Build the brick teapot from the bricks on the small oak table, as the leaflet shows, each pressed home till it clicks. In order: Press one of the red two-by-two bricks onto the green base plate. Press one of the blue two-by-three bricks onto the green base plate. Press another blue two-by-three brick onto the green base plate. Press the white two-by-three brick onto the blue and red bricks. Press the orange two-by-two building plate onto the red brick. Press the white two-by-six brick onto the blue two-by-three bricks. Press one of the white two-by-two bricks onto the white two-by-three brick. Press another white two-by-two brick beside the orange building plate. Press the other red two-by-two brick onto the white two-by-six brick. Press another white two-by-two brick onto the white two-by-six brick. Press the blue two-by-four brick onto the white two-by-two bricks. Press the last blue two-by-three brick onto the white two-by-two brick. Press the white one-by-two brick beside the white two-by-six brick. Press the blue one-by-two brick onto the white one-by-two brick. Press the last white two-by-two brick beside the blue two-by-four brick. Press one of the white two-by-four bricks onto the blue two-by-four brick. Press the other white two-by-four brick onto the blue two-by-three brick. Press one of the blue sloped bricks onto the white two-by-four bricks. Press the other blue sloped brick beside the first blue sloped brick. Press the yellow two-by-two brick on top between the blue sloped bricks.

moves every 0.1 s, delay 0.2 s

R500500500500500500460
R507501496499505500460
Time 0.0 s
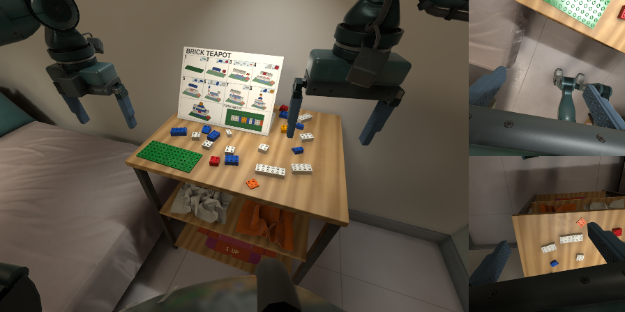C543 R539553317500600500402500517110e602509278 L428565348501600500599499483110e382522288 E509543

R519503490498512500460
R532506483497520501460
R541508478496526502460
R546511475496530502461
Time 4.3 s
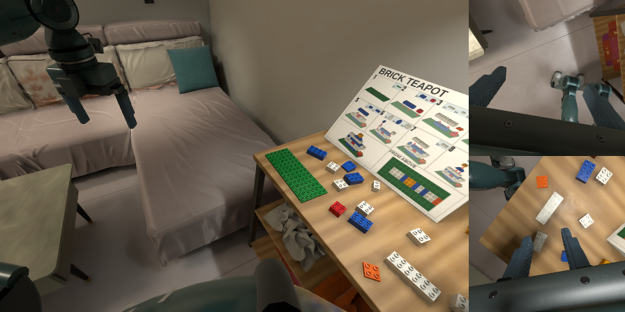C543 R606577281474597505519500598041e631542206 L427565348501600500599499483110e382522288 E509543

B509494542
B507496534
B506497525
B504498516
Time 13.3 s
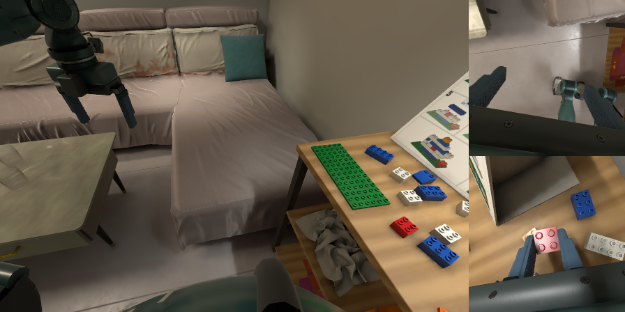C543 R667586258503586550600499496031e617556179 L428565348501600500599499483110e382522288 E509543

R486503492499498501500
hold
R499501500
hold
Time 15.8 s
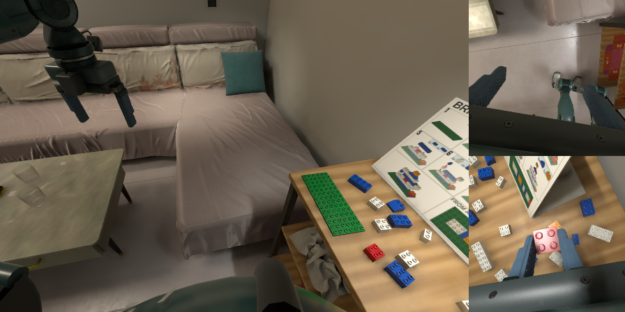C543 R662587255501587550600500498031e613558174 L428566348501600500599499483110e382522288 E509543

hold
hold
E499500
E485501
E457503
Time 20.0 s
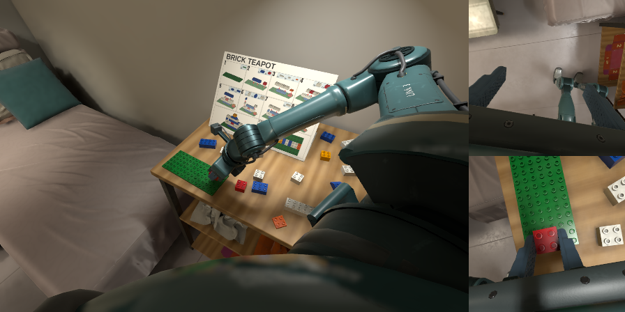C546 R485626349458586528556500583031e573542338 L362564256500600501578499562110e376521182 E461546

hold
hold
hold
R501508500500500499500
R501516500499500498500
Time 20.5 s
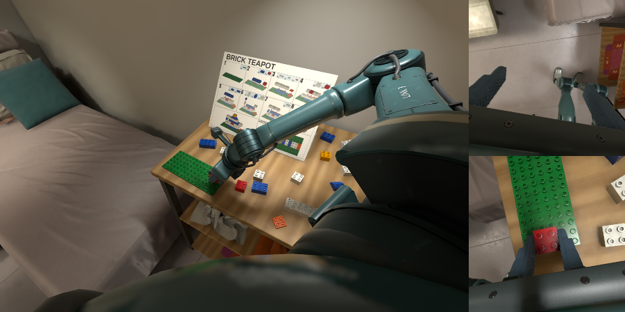C546 R485626350458586528556500583031e573543339 L362564256500600501578499562110e376521182 E461546

R501514500
R500507500
R500503500
R500503500
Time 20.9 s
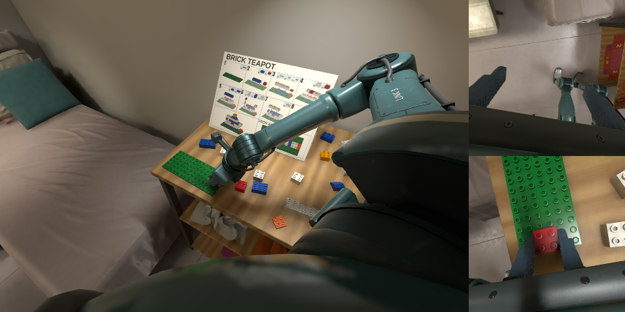C546 R485632350459587527556500583031e571545339 L362564256500600501578499562110e376521182 E461546

R501507500500500499500
R503510500499500498500
R504512500
R505514499498501497500
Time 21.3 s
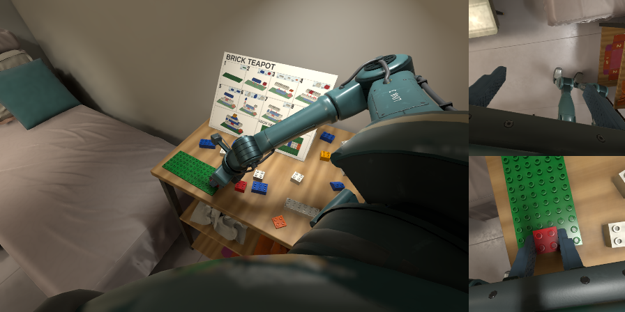C546 R485633350459587528555499583031e571545340 L362564256500600501578499562110e376521182 E461546

R505515499
hold
hold
R503508500499500499500
R501503500499500500512
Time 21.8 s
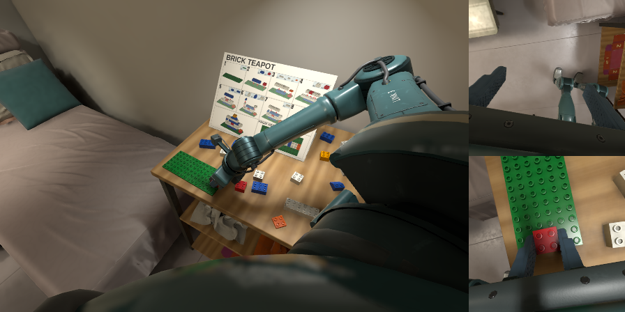C546 R485633350460587528555499583031e570546340 L362565256500600501578499562110e376521183 E461546

R500501500
hold
R500500500500500500500
R500498500
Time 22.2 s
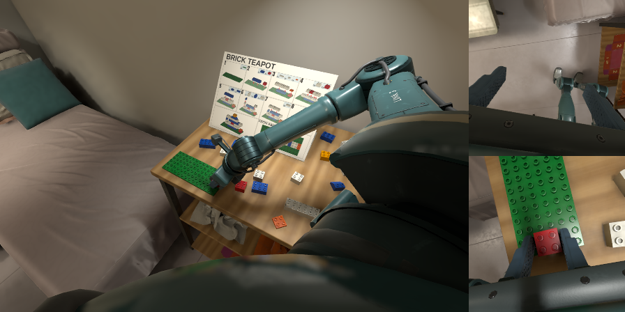C546 R485633350460587527555500583043e571545339 L362564256500600501578499562110e376521182 E461546

R502489500499499498500e502491500
R506480499498497496500e506483499
R523480496495493490500e518484493
R542486493492490485495e528491486
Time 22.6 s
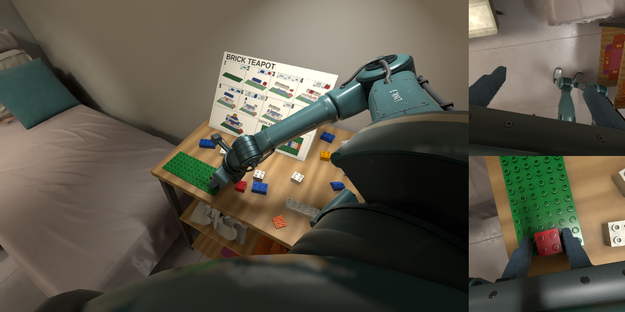C546 R486630349461588526554499584043e572542339 L362564256500600501578499562110e376521182 E461546

R551492490491488483500
R553497490491488483500
R548501491493489483500
R542503492495490485500
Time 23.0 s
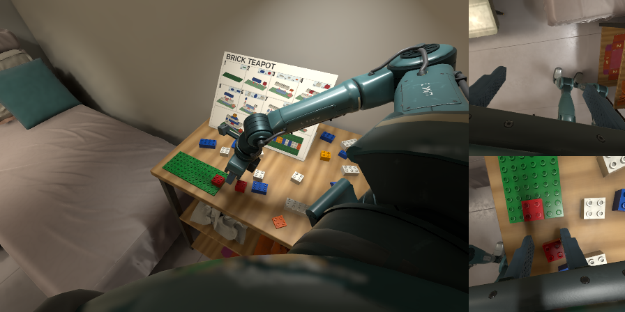C546 R507624345481598508539500592038e585539332 L362564256500600501578499562110e376521182 E461546

R530507495496492488500
R517511498497494491500
R507508500
R502503500500499498500
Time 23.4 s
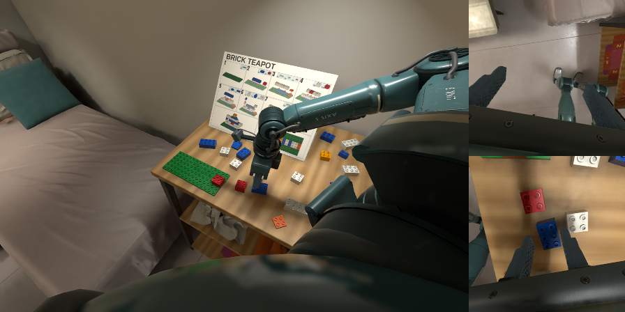C546 R519626343497600501528500596038e587539330 L362564256500600501578499562110e376521182 E461546

R501501499500500499500
R500500500
hold
R499500500
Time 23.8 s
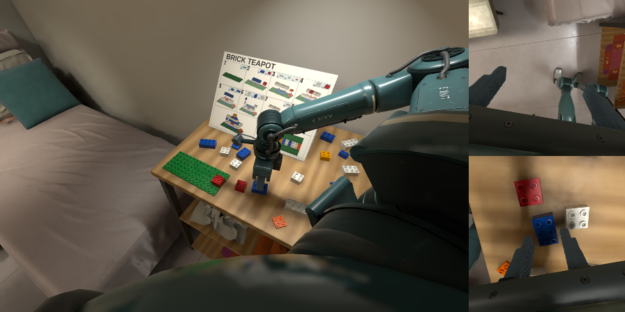C546 R521628343500600500526500596038e586539331 L362564256500600501578499562110e376521182 E461546

R499502499
R498505499
R499508499
R500510500
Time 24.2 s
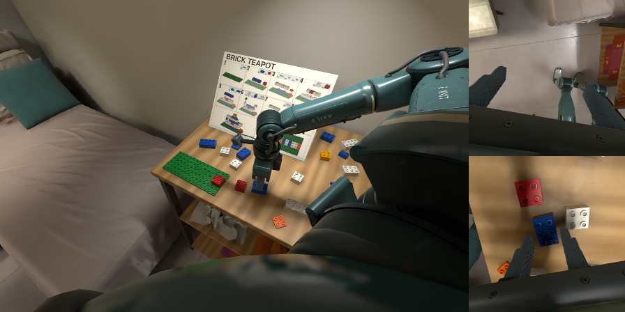C546 R520628342500600500526500596038e586539331 L362564256500600501578499562110e376521182 E461546

R500511500
R500510500
R500508500
R500505500
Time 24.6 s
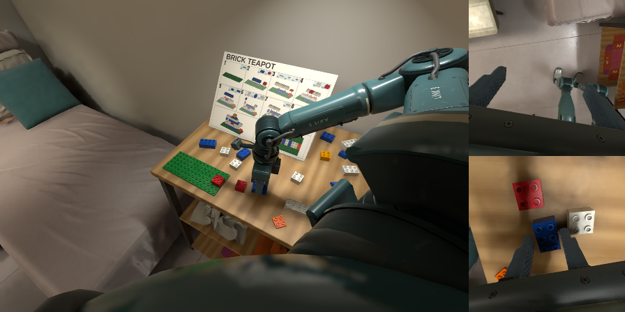C546 R520633342500600500526500596038e584540332 L362564256500600501578499562110e376521182 E461546

R500502500
hold
R500500500500500500462
hold
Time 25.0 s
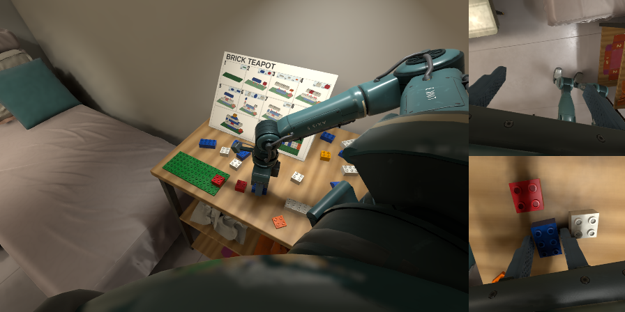C546 R520634342500600500526500596038e583541333 L362564256500600501578499562110e376521182 E461546

hold
hold
hold
hold
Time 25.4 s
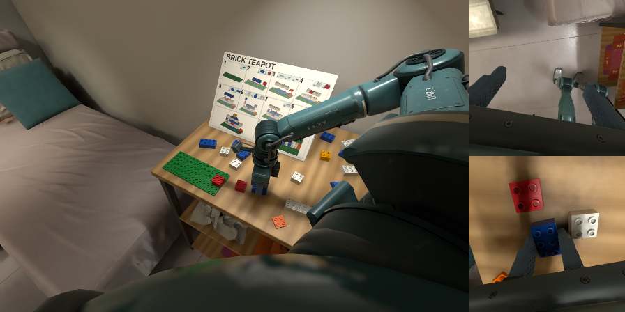C546 R520634342500600500526500596031e583541333 L362564256500600501578499562110e376521182 E461546

R498488500500501500500
R495477502500503500500
R483473506500505500500
R468474510500507499500
R458481513500507499500
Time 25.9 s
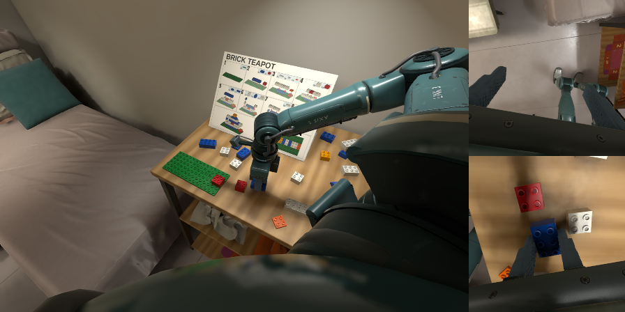C546 R515625344500600500532500595031e583539333 L362564256500600501578499562110e376521182 E461546

R453489515500507500500
R452495515500507500500
R451498516500507500500
R451502516500507501500
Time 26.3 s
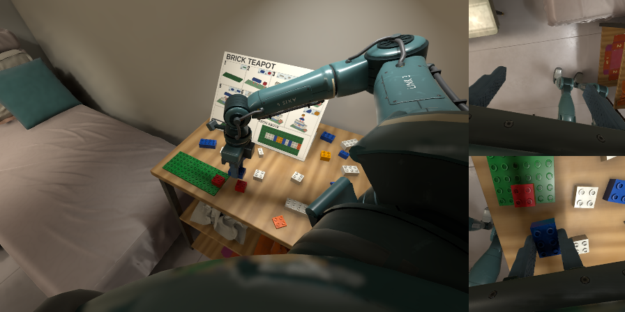C546 R497620350501600500541500591031e565537342 L362564256500600501578499562110e376521182 E461546

R452506515500507501500
R458510513500507501500
R467515511501507500500
R481518507501505500500
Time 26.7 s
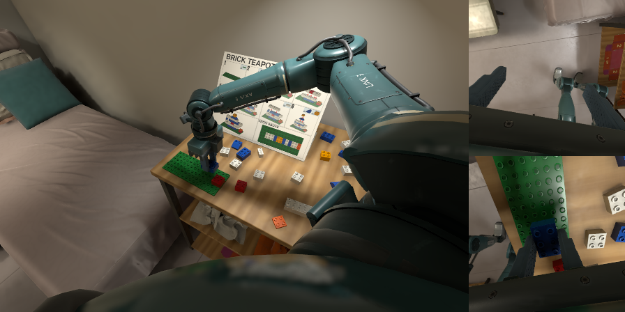C546 R476623357501600499551500586031e544540346 L362564256500600501578499562110e376521182 E461546

R493517503
R499511500500501501500
hold
R501500500
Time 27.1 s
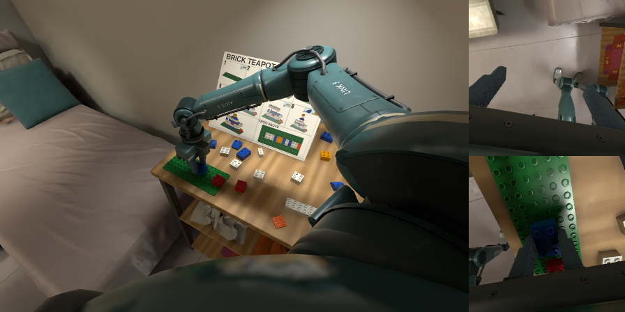C546 R471629359501600500555500584031e538544346 L362564256500600501578499562110e376521182 E461546

hold
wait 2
R501502499501499500500
R502504499501498500500
R502505499
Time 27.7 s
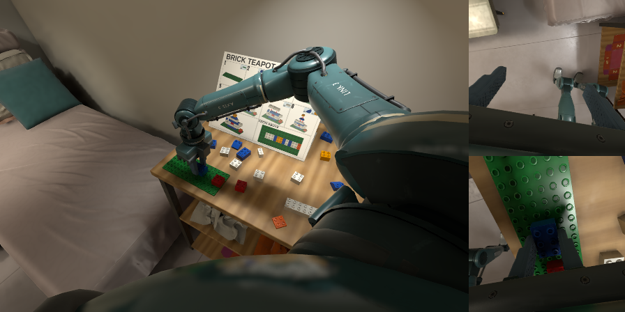C546 R471630359500600500555499584031e538544346 L362564256500600501578499562110e376521182 E461546

R501505500500499500500
R500504500
R500504500
R501506500
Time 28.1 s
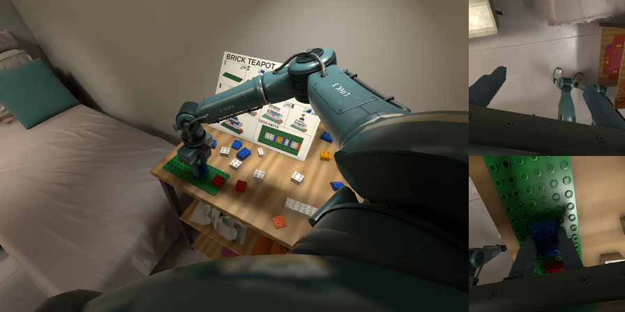C546 R472631359500600501553499585031e538545346 L362564256500600501578499562110e376521182 E461546

R502509500
R503512499499500499500
R504514499
Re496502500
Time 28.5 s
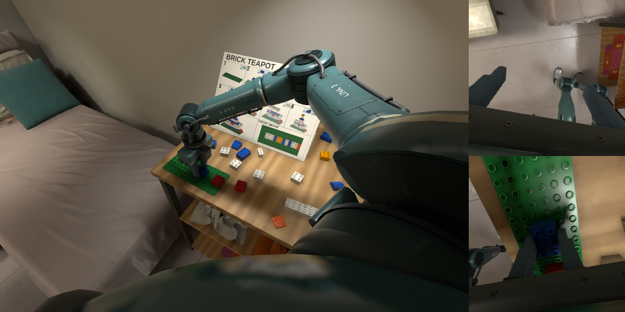C546 R472633359500600501553499585031e538546346 L362564256500600501578499562110e376521182 E461546

R504513499
hold
hold
R503507499
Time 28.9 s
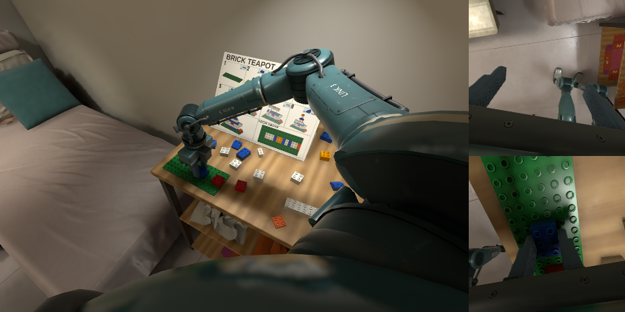C546 R472633359500600501553499585031e537545346 L362564256500600501578499562110e376521183 E461546

R501502500500500500512
R501501500
hold
hold
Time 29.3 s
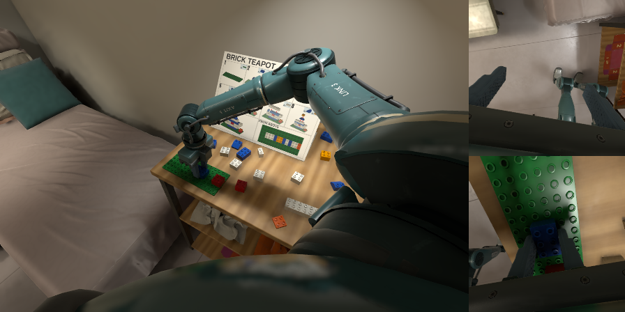C546 R472633359500600501553499585043e538544346 L362564256500600501578499562110e376521182 E461546

R500498500
R502489500
R508478499
R523473498
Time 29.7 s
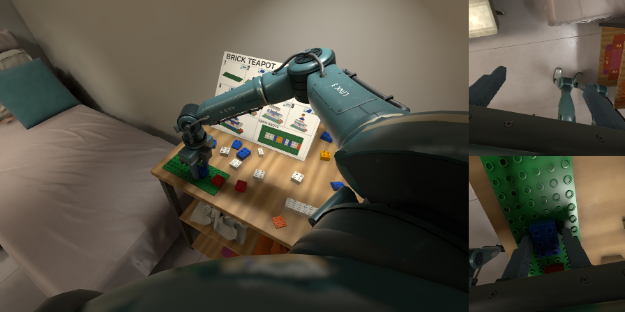C546 R473629358500600501553499585043e539543346 L362564256500600501578499562110e376521182 E461546

R537473498500500500505
R546476499
R549479500
R550484502
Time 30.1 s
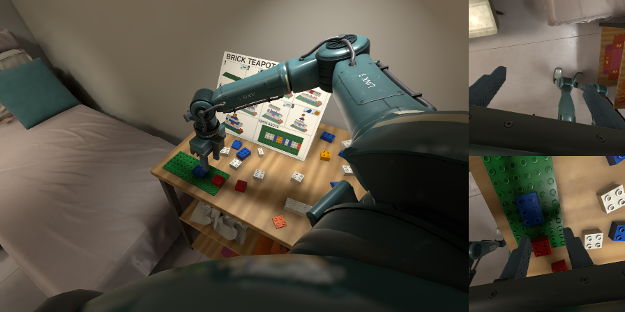C546 R487619358500600501553499585048e556537345 L362564256500600501578499562110e376521182 E461546

R551488503
R552491504500500500500
R552494505501501501500
R551496505502502502500
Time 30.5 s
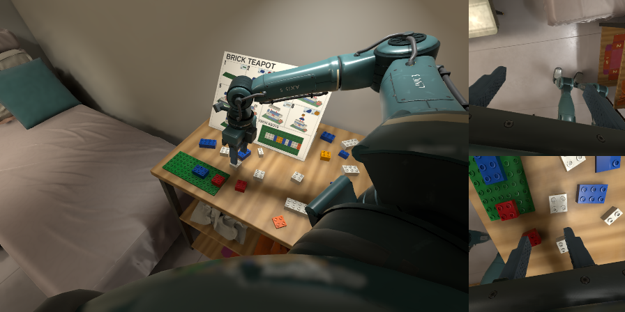C546 R512613359499600501553500585048e578537336 L362564256500600501578499562110e376521182 E461546

R552498505502502502500
R552499504501502502500
R552499504501502502500
R552500504502501502500
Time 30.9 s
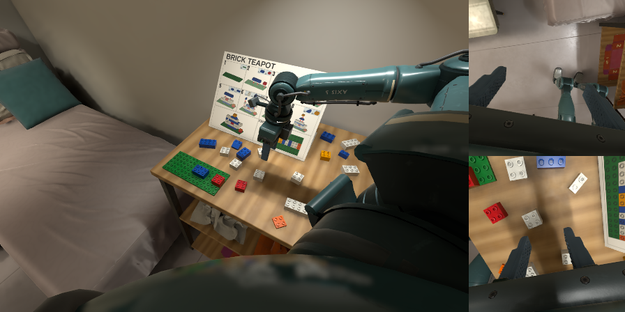C546 R533612360495600503556500583048e597539321 L362564256500600501578499562110e376521182 E461546

R552500504502501502500e526510460
R552500505502502502500e522512461
R552500506502502502500
R552500507501502502500
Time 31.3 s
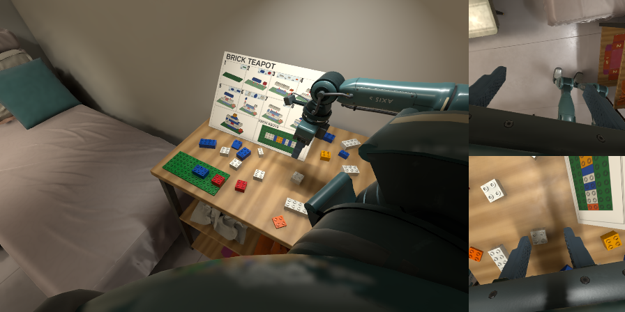C546 R559612362491599507558499582048e609544303 L362564256500600501578499562110e376521182 E461546

R551500510501502502500
R550501513502502502500e506505482
R550503517502502502500e503507489
R547505522502501502500e499504502
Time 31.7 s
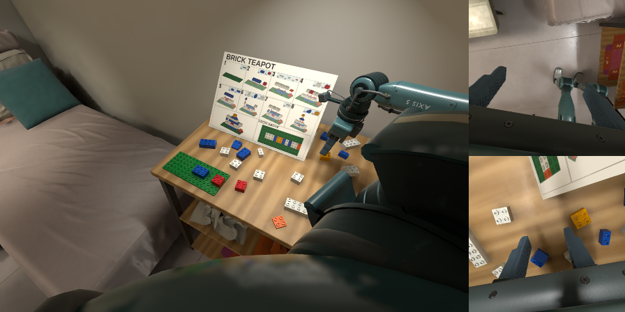C546 R582612366488599509560500580048e614546292 L362564256500600501578499562110e376521182 E461546

R544506527502501502500e496500512
R537509534502502502500e491500525
R528513540502502503500e485499536
R513517545502501502500
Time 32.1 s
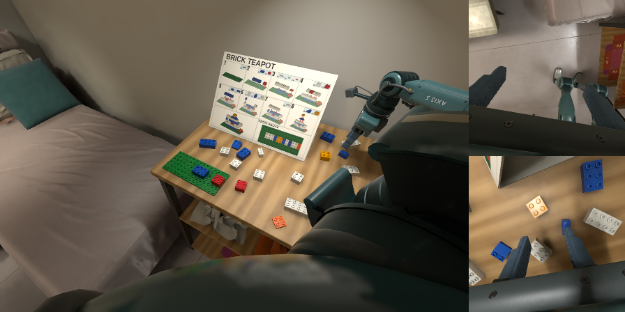C546 R598615377484598512562500579048e612547297 L362564256500600501578499562110e376521182 E461546

R500518547502502502500
R488515542502502501500
R480512534503502501500e465489540
R481513522e476500525 Le499501500
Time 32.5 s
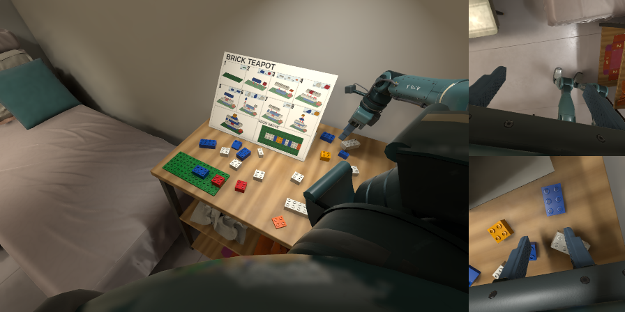C546 R599623398481597515564500577048e599541319 L362564256500600501578499562110e376521182 E461546

R487512512
R492510505
hold
hold
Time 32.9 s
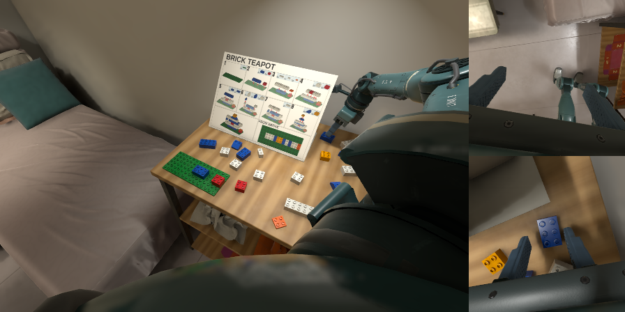C546 R594627402481597517564500576048e591542327 L362565256500600501578499562110e376521182 E461546

hold
hold
hold
R501506501
R503512501
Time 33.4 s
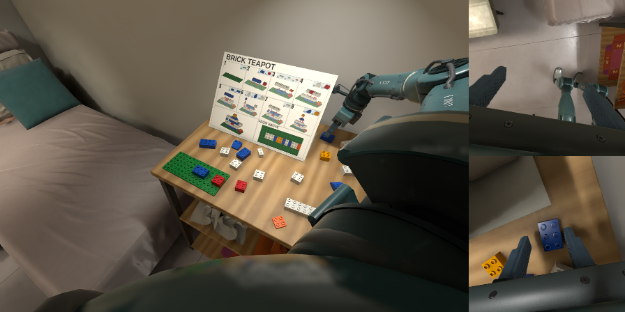C546 R594627402481597517564499576048e591542327 L362565256500600501578499562110e376521182 E461546

R502515501500500501500
R500514500
R500510500e497508501
R500506500e499505499
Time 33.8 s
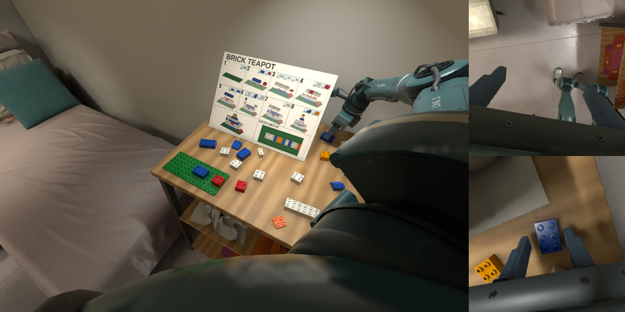C546 R595632403480597517564500577048e588545329 L362564256500600501578499562110e376521182 E461546

Re500503500
hold
hold
R500500500500500500460
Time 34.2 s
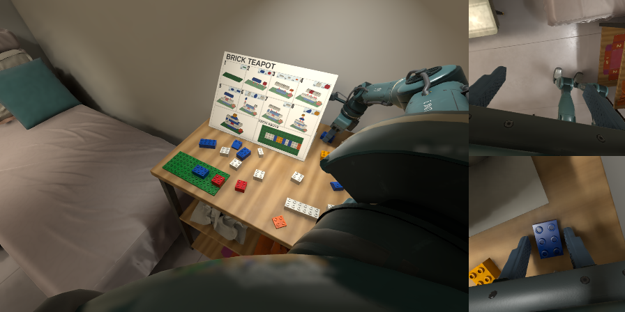C546 R595634403480597517564500577048e587546329 L362564256500600501578499562110e376521182 E461546

R500500500500500500460
R500500500500500500460
R500500500500500500462
hold
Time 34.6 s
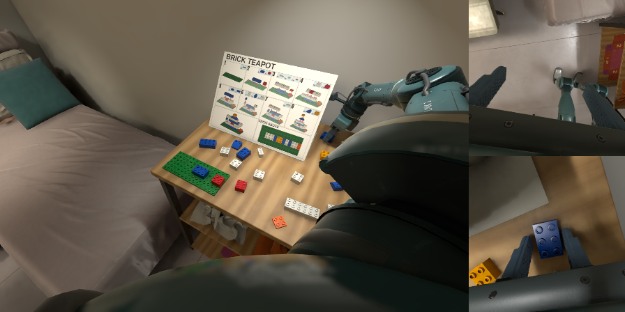C546 R595634403480597517564500577034e587546329 L362564256500600501578499562110e376521182 E461546

hold
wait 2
R504488499
R508475498
R516463494
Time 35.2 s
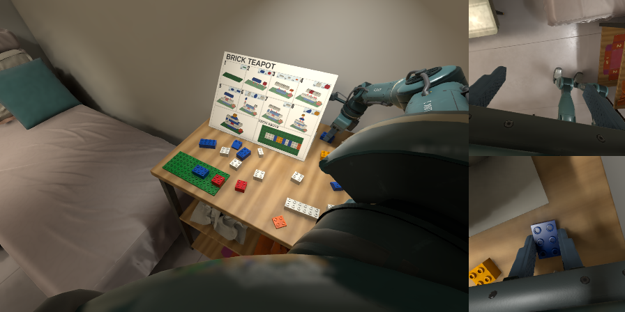C546 R595632403480597517564500577031e589545328 L362564256500600501578499562110e376521182 E461546

R521457490500499500500
R519453486
R511452482500499500500
R499453477500498500500
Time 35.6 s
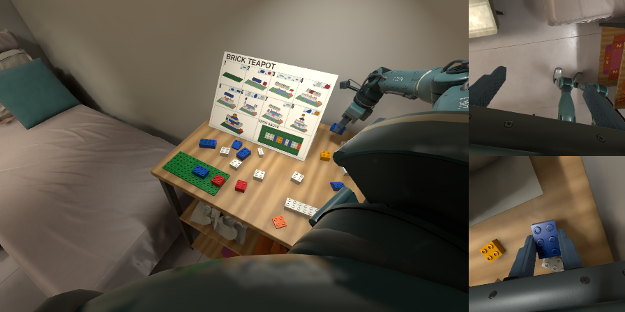C546 R602616399480597517564500577031e599540318 L362564256500600501578499562110e376521182 E461546

R488457473
R476464472500499499500
R466471471
R458479473499498500500
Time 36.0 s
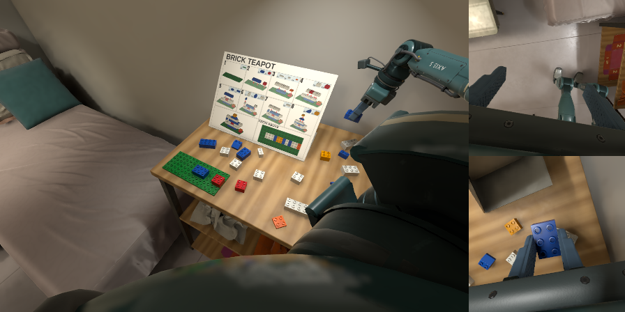C546 R598595387480596517563499578031e609540303 L362564256500600501578499562110e376521182 E461546

R454485475e505503487
R450490478
R448494480499498501500
R447498482
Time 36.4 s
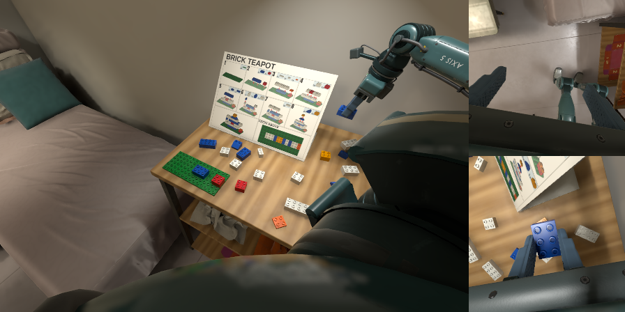C546 R579587377481597517562498579031e612541296 L362564256500600501578499562110e376521182 E461546

R446500485
R446501488499499501500e491501518
R446503490499498501500
R446504492
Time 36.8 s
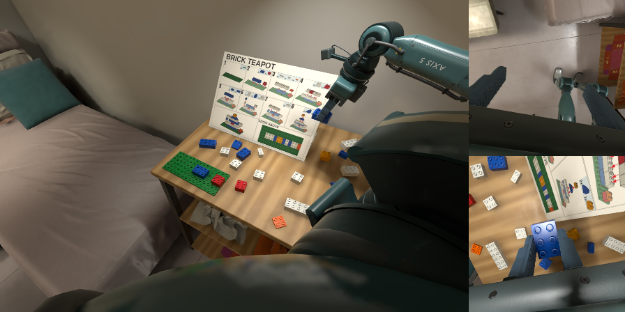C546 R555587370480597516560500580031e610540301 L362564256500600501578499562110e376521182 E461546

R447506494500499500500
R447507497500499500500
R446509499500498500500
R447511500
